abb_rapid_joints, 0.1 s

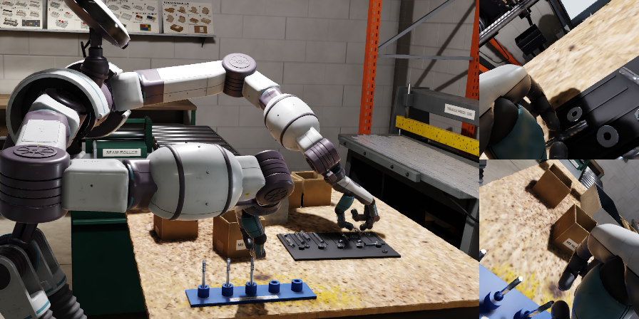R joints 82 82 -65 110 126 -72 -87, 538 -373 104, 14 13 -98, -24 97 9, 6, tips 24 40 133, 27 77 136, 9 54 93. L joints 122 27 -125 88 61 -52 88, 861 100 10, -1 0 -100, -99 -16 1, 8, tips 24 -38 133, 27 -78 135, 9 -54 93. Torso joints 498. Base. Camera 481 -1726 615, 1 98 -21, 100 0 4
T_ROB_R: MoveAbsJ [81.7,81.9,-64.8,110.1,126.1,-71.8,-87.0], vmax, fine, tool0;
T_ROB_R: g_MoveTo 5.6;
T_ROB_R: Set_thumb [24.1,39.5,133.1];
T_ROB_R: Set_index [26.6,77.3,135.6];
T_ROB_R: Set_middle [8.9,53.9,92.9];
T_ROB_L: MoveAbsJ [122.2,26.9,-124.7,87.8,60.5,-52.0,87.8], vmax, fine, tool0;
T_ROB_L: g_MoveTo 7.5;
T_ROB_L: Set_thumb [24.4,-38.0,133.0];
T_ROB_L: Set_index [26.5,-77.8,135.4];
T_ROB_L: Set_middle [8.6,-54.1,92.6];
Set_torso [498.4];
Set_base [0.0,0.0,0.0];

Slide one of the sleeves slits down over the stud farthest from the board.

T_ROB_R: g_MoveTo 6.0;
T_ROB_R: Set_thumb [24.3,39.4,133.4];
T_ROB_R: Set_index [26.6,77.2,135.6];
T_ROB_R: Set_middle [8.9,53.9,92.3];
T_ROB_L: MoveAbsJ [121.9,26.9,-124.6,87.7,60.1,-51.9,88.2], vmax, fine, tool0;
T_ROB_L: g_MoveTo 7.7;
T_ROB_L: Set_thumb [24.5,-37.7,133.1];
T_ROB_L: Set_index [26.6,-78.1,135.2];
T_ROB_L: Set_middle [8.6,-54.1,92.8];
